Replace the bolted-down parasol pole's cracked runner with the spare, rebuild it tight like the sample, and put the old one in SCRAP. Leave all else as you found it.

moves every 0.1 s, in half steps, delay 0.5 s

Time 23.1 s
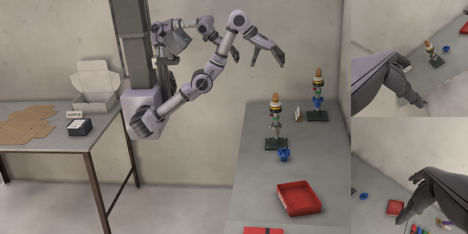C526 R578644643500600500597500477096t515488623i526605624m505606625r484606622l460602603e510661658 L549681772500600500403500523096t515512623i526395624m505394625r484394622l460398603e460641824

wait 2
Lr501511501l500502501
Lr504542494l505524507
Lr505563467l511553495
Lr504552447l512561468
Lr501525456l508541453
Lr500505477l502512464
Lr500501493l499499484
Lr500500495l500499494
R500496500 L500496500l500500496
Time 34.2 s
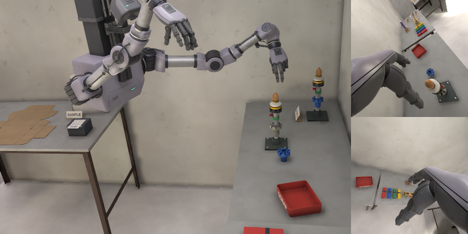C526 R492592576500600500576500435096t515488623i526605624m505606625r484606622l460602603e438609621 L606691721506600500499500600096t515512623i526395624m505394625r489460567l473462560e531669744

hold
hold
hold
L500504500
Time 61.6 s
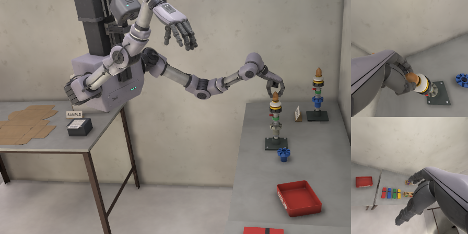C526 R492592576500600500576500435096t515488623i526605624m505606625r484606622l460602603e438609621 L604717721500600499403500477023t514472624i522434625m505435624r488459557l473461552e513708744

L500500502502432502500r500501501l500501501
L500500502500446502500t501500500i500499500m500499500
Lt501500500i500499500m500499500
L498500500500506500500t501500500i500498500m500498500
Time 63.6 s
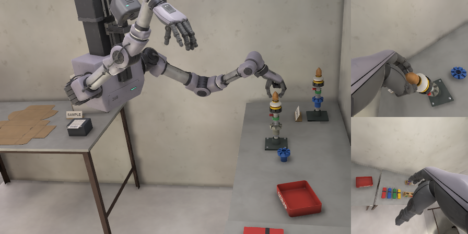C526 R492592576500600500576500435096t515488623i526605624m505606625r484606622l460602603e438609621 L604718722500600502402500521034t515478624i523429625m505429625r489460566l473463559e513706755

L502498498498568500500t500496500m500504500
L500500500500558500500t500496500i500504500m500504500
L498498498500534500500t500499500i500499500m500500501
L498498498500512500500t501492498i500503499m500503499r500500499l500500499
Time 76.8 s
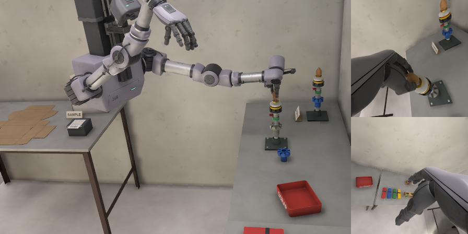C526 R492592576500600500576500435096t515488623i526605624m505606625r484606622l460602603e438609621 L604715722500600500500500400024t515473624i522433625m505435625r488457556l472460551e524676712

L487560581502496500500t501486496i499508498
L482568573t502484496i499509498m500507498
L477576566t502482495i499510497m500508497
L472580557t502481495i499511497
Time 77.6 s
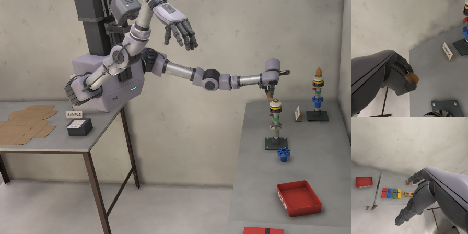C526 R492592576500600500576500435096t515488623i526605624m505606625r484606622l460602603e438609621 L602729750500600501509501400024t515472624i522433625m505435625r488457556l472460551e524689729

L466594515500506500500i499508498
L469594509498506500500t501487497
L472594504500508500500t501489497i499507498m500505498
L478590501500508500500
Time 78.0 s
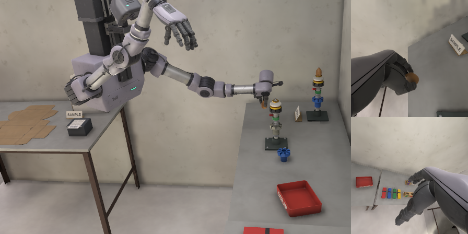C526 R492592576500600500576500435096t515488623i526605624m505606625r484606622l460602603e438609621 L596748760500600501509501400023t515472624i522434625m505435625r488457556l472460551e517703741

L486570498500508498500t501490497
L494548499500506498500t501489497
L498524500t502486497i499507498m500505498
Lt502482495i499509497m500507497
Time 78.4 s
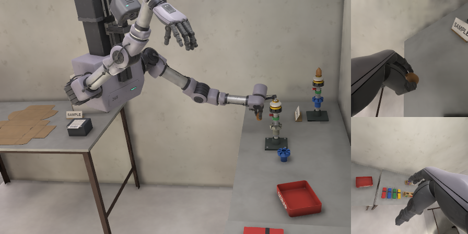C526 R492592576500600500576500435096t515488623i526605624m505606625r484606622l460602603e438609621 L589768763500600500505500400024t515473624i522433625m505435625r488457556l472460551e509713747

Lt502481495i499510497m500508497
L500500500t502482495
L500502500
L502510500502500502500
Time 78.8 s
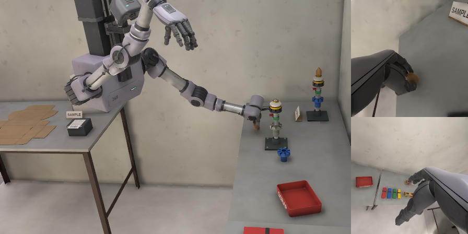C526 R492592576500600500576500435096t515488623i526605624m505606625r484606622l460602603e438609621 L586782763501600500500500400024t515473624i522434625m505435625r488457556l472460551e505717745

L502518498505500503500t501487497i499507498m500505498
L501518496t500496499i500502499m500502499
L500514498t500501500i500499500m500499500
hold
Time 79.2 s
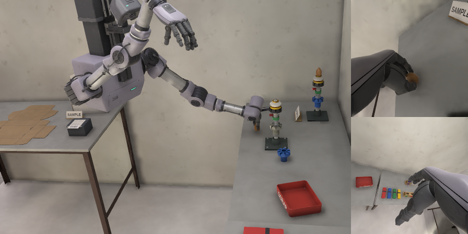C526 R492592576500600500576500435096t515488623i526605624m505606625r484606622l460602603e438609621 L586782763501600500500500400023t515473624i522434625m505435624r488457556l472460551e505717745

L500502502t500501500i500499500m500499500
Li500499500m500499500
Lt500503500i500497500m500497500
Lt500507500i501493500m500493500r500501503l500501502
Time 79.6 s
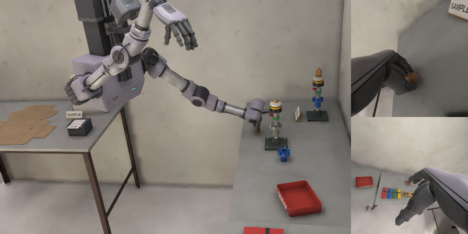C526 R492592576500600500576500435096t515488623i526605624m505606625r484606622l460602603e438609621 L586786762499600502500502400025t515474624i522433625m505435624r488457556l472460551e507715741

Lt500507500m500493500r500502506l500501504
Lr500503507l500501504
Lt500502500m500497501r500501506l500501505
L500492498500502500500t500501500i500499500m500498500r500500504l500501504
L499472496496506499500t500504500i500495500m500495500r500500503l500501503
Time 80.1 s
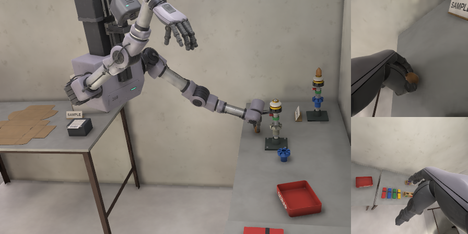C526 R492592576500600500576500435096t515488623i526605624m505606625r484606622l460602603e438609621 L586786762499600502500502400029t515475624i522431625m505433625r488457556l472460551e507715740

L497446494495510495500t500508500i501492500m500492500l500501502
L492420489497514492500t500511500i501490500m500489500
L491406477497518490500t500512500i501489500m500488500
L491402465496518488500t500512500i501489500m500488500
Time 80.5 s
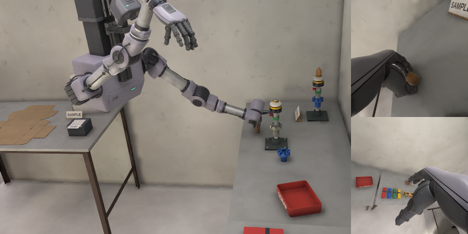C526 R492592576500600500576500435096t515488623i526605624m505606625r484606622l460602603e438609621 L586786763499600502500502400042t515482624i523425625m505426625r489460563l473461556e507715740

L493404454498516486500i501492500
L497414438498514484500
L504422427496512484500
L511428422496510484500
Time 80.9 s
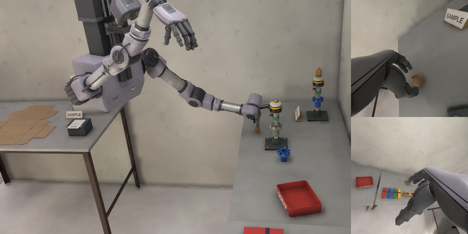C526 R492592576500600500576500435096t515488623i526605624m505606625r484606622l460602603e438609621 L585775761503600500493501400056t515489624i524417625m505418625r489460566l473462559e501720751

L519426419495510482500
L527428421493512481500
L535428432493514481500
L543424445493516479500
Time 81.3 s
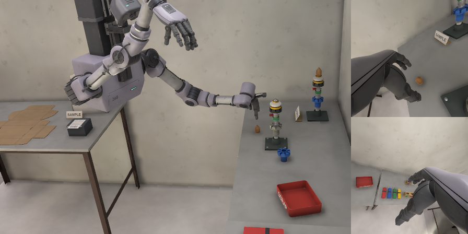C526 R492592576500600500576500435096t515488623i526605624m505606625r484606622l460602603e438609621 L584755751514599498480500402079t515500624i525407625m505406625r489460566l473462559e497722757

L542430458493516481500
L535446475494512487500
L525464488497508490500
L514484496
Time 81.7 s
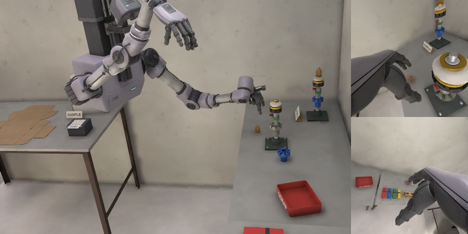C526 R492592576500600500576500435096t515488623i526605624m505606625r484606622l460602603e438609621 L588739734526596492473500404080t515501624i525406625m505406625r489460566l473462559e499722746

L504496499500502498500
hold
hold
L504514499
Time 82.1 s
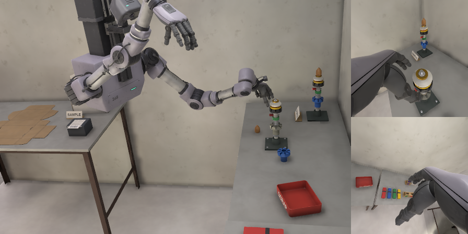C526 R492592576500600500576500435096t515488623i526605624m505606625r484606622l460602603e438609621 L597725724537592485462500407080t515501624i525406625m505406625r489460566l473462559e504718739

L510526497
L513538494
L513540494t500498500i500503500m500502500
L511536494t500495500i499506500m500505500
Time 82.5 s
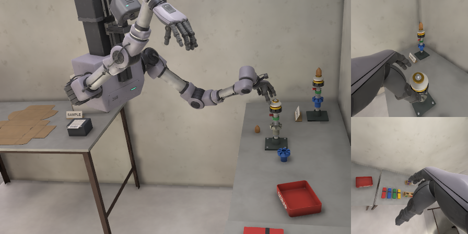C526 R492592576500600500576500435096t515488623i526605624m505606625r484606622l460602603e438609621 L599722724538591483460500408080t515501624i525406625m505406625r489460566l473462559e505718739

L511532494m500505500
L510524497t500495500i499506500m500505500
L506514497t500495500i499506500m500505500
L502508500t500495500i499506500m500505500
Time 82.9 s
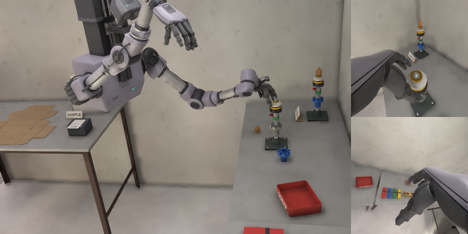C526 R492592576500600500576500435096t515488623i526605624m505606625r484606622l460602603e438609621 L601727723538591484461500408080t515501624i525406625m505406625r489460566l473462559e504718738

Lt500495500i499505500m500505500
L500500500t500496500i500505500m500505500
Lt500501500i500501500m500505500
Lt500501500m500505500
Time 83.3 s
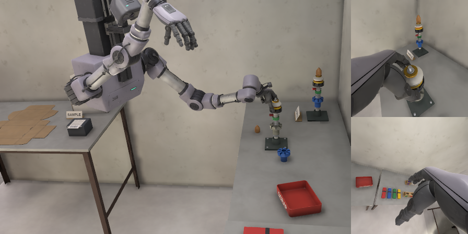C526 R492592576500600500576500435096t515488623i526605624m505606625r484606622l460602603e438609621 L603734722538591483461500408069t515496624i524412625m505411625r489460566l473462559e503719737

Lt501496500i500501500m500501500
Lt501489500i500504500m500502500r500500498l500500499
Lt501483499i499507500m500505499r500500497l500500497
Li499508500m500506499
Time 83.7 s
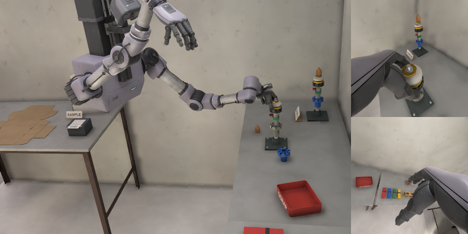C526 R492592576500600500576500435096t515488623i526605624m505606625r484606622l460602603e438609621 L603735722539591483461500408060t515492624i524418625m505417625r489460566l473462559e503719737

Lt501484498i499509499m500508498r500500497
Lt501485499r500500497l500500498
Ll500500498
Lm500507499r500500497l500500498
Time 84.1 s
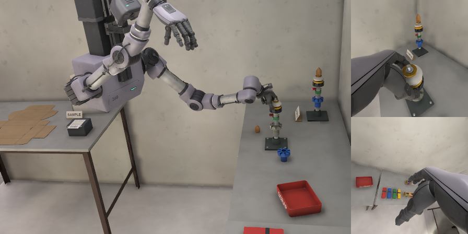C526 R492592576500600500576500435096t515488623i526605624m505606625r484606622l460602603e438609621 L603735722539591483461500408059t515492624i524418625m505418625r489460566l473462559e503719737

Ll500499498
Lr500499497l500499498
L500498498
Lr500499498l500499498
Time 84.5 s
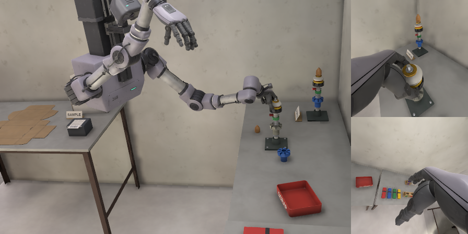C526 R492592576500600500576500435096t515488623i526605624m505606625r484606622l460602603e438609621 L603735722539591483461500408057t515490624i524419625m505419625r489460561l473462556e503719736

hold
hold
L500478500r500499499l500499499
L500456500
L500440500
